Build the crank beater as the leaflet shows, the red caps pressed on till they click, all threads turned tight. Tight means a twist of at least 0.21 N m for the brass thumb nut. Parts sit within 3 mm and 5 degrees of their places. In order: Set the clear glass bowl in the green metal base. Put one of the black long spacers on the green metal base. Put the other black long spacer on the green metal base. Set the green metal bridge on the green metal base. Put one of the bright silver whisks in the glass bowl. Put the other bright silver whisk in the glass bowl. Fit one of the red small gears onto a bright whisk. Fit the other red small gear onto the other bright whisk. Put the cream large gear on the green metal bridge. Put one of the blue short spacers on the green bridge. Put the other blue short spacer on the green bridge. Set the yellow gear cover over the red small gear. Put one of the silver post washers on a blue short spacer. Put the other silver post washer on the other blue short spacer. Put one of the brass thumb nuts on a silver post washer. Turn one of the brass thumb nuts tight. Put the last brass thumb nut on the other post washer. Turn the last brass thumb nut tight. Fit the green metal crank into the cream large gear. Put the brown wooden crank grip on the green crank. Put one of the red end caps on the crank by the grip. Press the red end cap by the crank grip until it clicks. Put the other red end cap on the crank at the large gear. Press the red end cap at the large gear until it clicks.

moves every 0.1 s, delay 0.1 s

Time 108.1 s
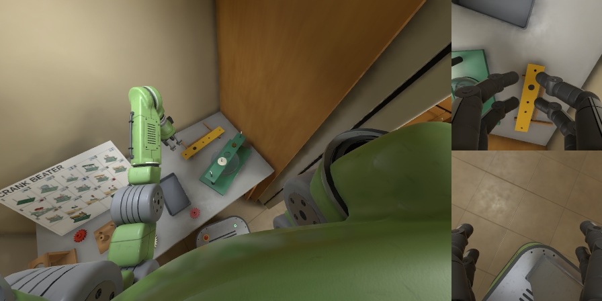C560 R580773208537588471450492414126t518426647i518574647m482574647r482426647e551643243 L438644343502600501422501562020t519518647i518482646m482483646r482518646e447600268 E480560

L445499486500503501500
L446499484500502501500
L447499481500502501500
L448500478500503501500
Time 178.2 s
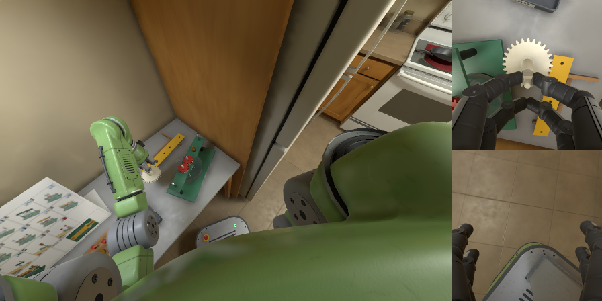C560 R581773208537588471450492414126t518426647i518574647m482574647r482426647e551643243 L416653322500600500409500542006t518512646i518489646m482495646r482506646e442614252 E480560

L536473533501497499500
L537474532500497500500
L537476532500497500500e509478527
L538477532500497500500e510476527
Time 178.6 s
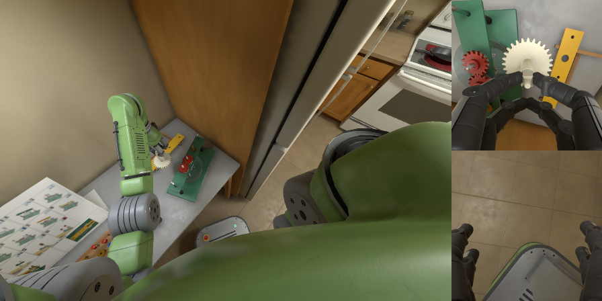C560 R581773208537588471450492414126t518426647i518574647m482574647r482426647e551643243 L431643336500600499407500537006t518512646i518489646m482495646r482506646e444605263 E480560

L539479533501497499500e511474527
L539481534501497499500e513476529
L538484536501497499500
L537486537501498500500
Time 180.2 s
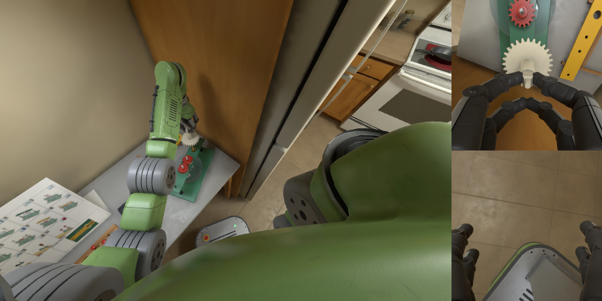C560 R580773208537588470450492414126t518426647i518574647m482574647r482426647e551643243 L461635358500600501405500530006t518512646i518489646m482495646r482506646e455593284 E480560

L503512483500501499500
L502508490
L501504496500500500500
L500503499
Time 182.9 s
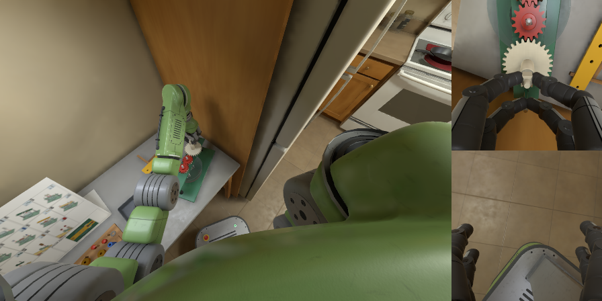C560 R580773208537588471450492414126t518426647i518574647m482574647r482426647e551643243 L462649353501600501405500531006t518511646i518489647m482495646r482506646e455605278 E480560

Lt500495498i500508497m500507497r500493497
Lt500501500i500499500m500499500r500501500
hold
Lt500501500i500499500m500499500r500501500
Lt500502500i500498500m500498500r500502500
Lt500504500i500496500m500497500r500503500
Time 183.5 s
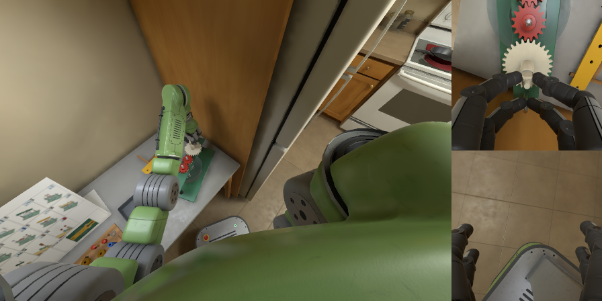C560 R580773208537588471450492414126t518426647i518574647m482574647r482426647e551643243 L462649353501600501405500531011t518513646i518487647m482493646r482508646e455605277 E480560

Lt500508500i500493499m500489500r500511500
Lt500506500m500489500
Lt500502500
Lm500495500r500504500
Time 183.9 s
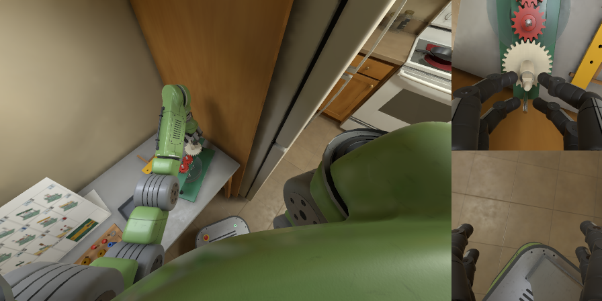C560 R580773208537588471450492414126t518426647i518574647m482574647r482426647e551643243 L462649353501600501405500531024t518521646i518481646m482483646r482517646e455605277 E480560

L498489499t500502500i500497500m500495500r500504500
L496476497
L488468493
L479469488501499500500
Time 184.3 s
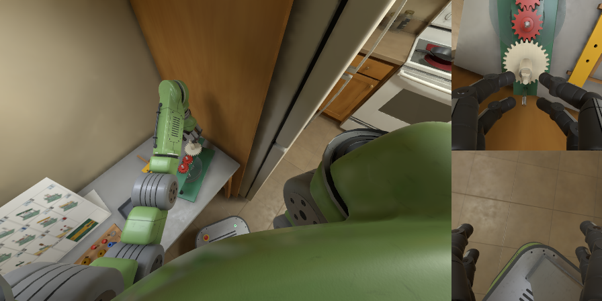C560 R580773208537588471450492414126t518426647i518574647m482574647r482426647e551643243 L461643352501600502405500531028t518522646i518478646m482478646r482521646e455603277 E480560

L468477481501497499500
L459489475502497499500
L454501471502497500500e484503471
L453510470501497500500
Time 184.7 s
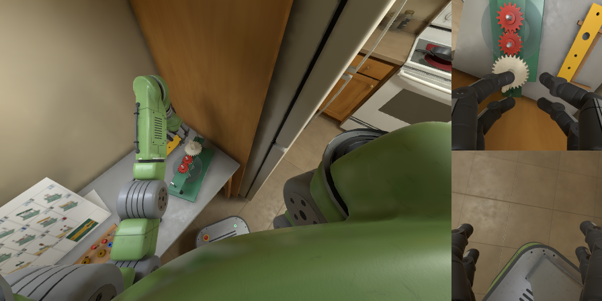C560 R580773208537588471450492414126t518426647i518574647m482574647r482426647e551643243 L447636345502600505404501528029t518523646i518477646m482477646r482522646e450599271 E480560

L455514469501496500500
L457516468502496500500e489521472
L459517466502497500500
L460518465501497500500
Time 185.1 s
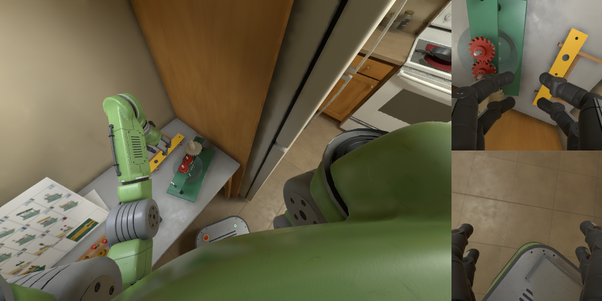C560 R581773208537588471450492414126t518426647i518574647m482574647r482426647e551643243 L429641332502600508403500522029t518523646i518477646m482477646r482522646e445604259 E480560

L460518463501497500500
L461517463501497500500
L463517462502496500500
L464517461502496500500
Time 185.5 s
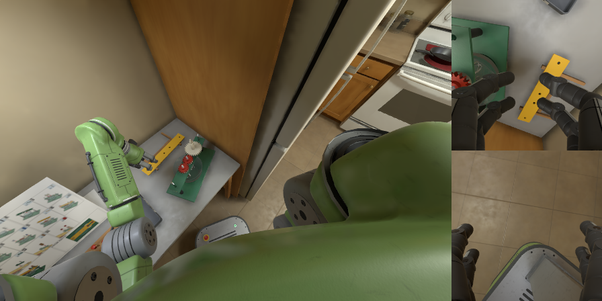C560 R581773208537588471450492414126t518426647i518574647m482574647r482426647e551643243 L413648318503599510402501518029t518523646i518477646m482477646r482522646e443611247 E480560

L465517460501497500500
L467517459501497500500
L468517458501497501500
L469517457502497501500
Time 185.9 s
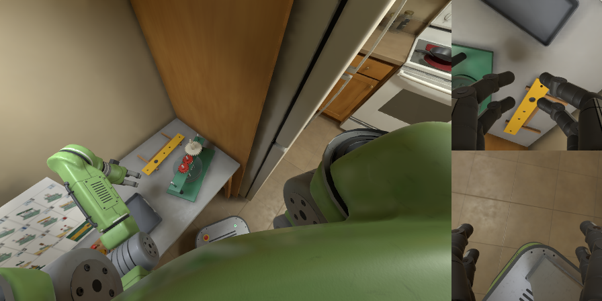C560 R581773208537588471450492414126t518426647i518574647m482574647r482426647e551643243 L398655301503599513401501514029t518523646i518477646m482477646r482522646e444615238 E480560

L470517457502497500500
L471517455501496500500
L473516455501496500500e504514492
L474517454501496501500e502518494
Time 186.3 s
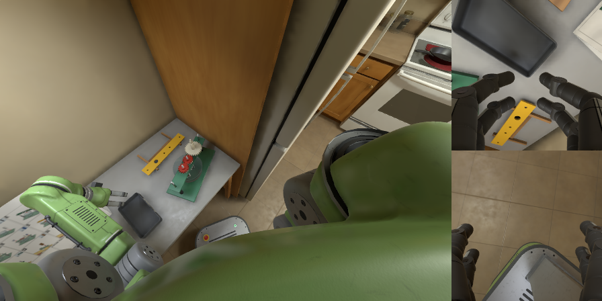C560 R581773208537588471450492414126t518426647i518574647m482574647r482426647e551643243 L386662283502599516400501509029t518523646i518477646m482477646r482522646e447618232 E480560

L475517454502497501500e501516496
L477517453501497500500e500510496
L478517452501497500500
L480517452501496500500
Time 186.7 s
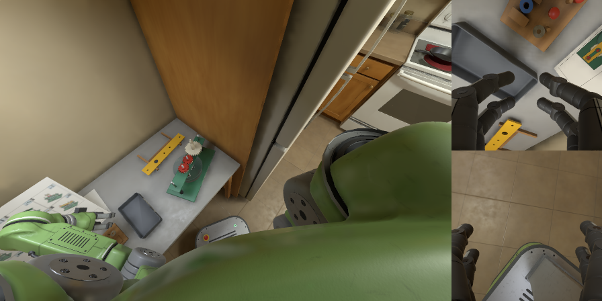C560 R581773208537588471450492414126t518426647i518574647m482574647r482426647e551643243 L376669264502598520400501504029t518523646i518477646m482477646r482522646e447624230 E480560

L481517450501496501500
L483516450501497501500
L484516450501497501500
L485517450501497500500
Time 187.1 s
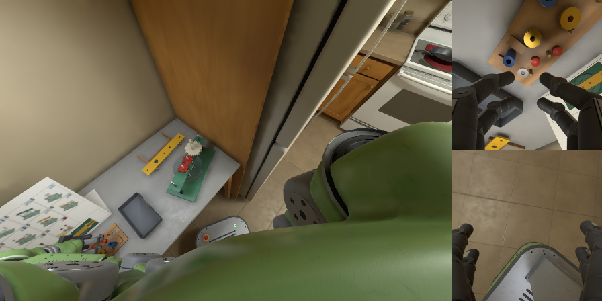C560 R581773208537588471450492414126t518426647i518574647m482574647r482426647e551643243 L368676244500597523400500500029t518523646i518477646m482477646r482522646e445626229 E480560

L487515454501497500500
L490513461501497500500
L495508475
L499503489
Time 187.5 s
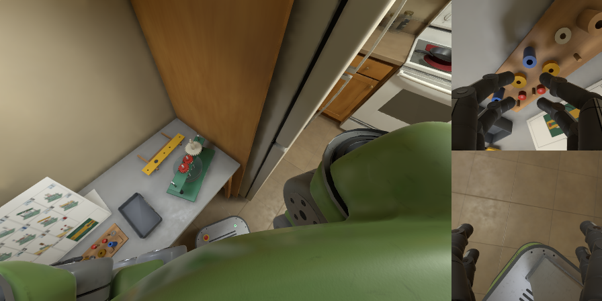C560 R581773208537588471450492414126t518426647i518574647m482574647r482426647e552643244 L364682226500597525400501496029t518523646i518477646m482477646r482522646e440627226 E480560

hold
hold
hold
hold
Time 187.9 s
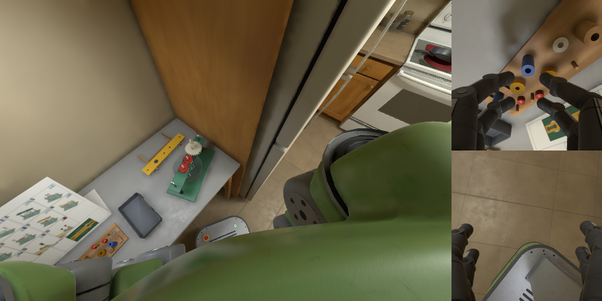C560 R581773208537588471450492414126t518426647i518574647m482574647r482426647e551643243 L363683225499597525400501495029t518523646i518477646m482477646r482522646e439627226 E480560

L500500501
L500500502
hold
hold
hold
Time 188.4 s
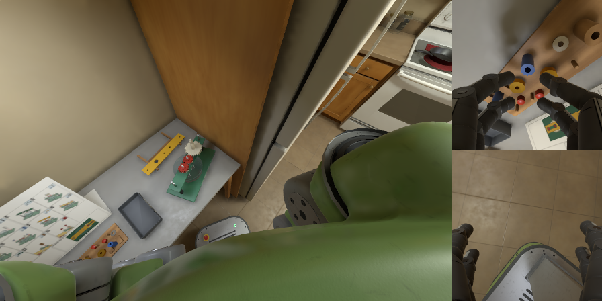C560 R581773208537588471450492414126t518426647i518574647m482574647r482426647e551643244 L363683225499597525400501495029t518523646i518477646m482477646r482522646e439627226 E480560

L500509503500500501500
L500519504
L500521504
L500515502
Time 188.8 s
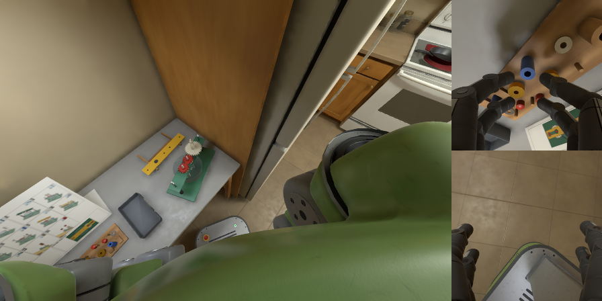C560 R581773208537588471450492414126t518426647i518574647m482574647r482426647e551643244 L363688226499597525400500496029t518523646i518477646m482477646r482522646e439628226 E480560

L500508501
L501503500
L501500500
Lt500498500i500502500m500502500r500498500
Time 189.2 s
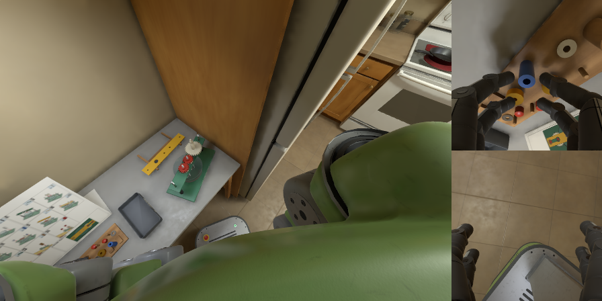C560 R581773208537588471450492414126t518426647i518574647m482574647r482426647e552643244 L363691226499597525400500495029t518523646i518477646m482477646r482522646e439629226 E480560

Lt500496500i500504500m500504500r500496500
hold
Lt500496500i500504500m500504500r500496500
Lt500496500i500504500m500504500r500496500
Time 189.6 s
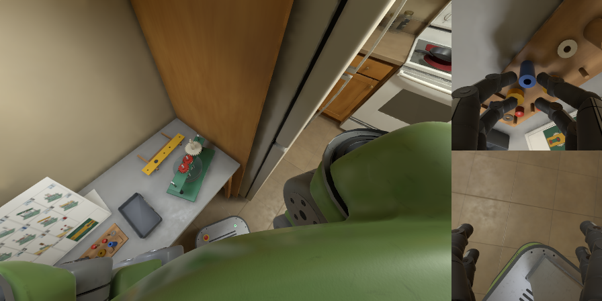C560 R581773208537588471450492414126t518426647i518574647m482574647r482426647e551643244 L363691226499597525400500495022t518519646i518481646m482481646r482518646e439629226 E480560

Lt500496500i500504500m500504500r500496500
Lt500496500i500504500m500504500r500496500
Lt500501500i500499500m500504500r500496500
Lm500504501r500496501
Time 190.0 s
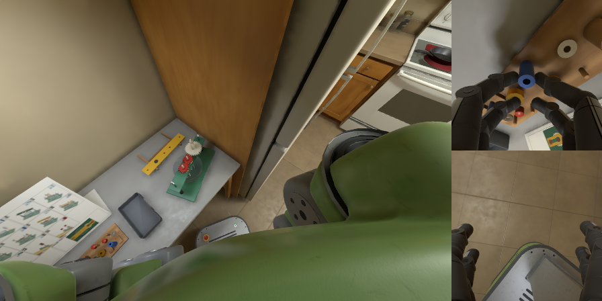C560 R581773208537588471450492414126t518426647i518574647m482574647r482426647e551643244 L363691226499597525400500495017t518516647i518483647m482485646r482514646e439629226 E480560

Lm500504501r500496501
Lm500505500r500495500
Lm500506500r500494500
Lm500506500r500494500
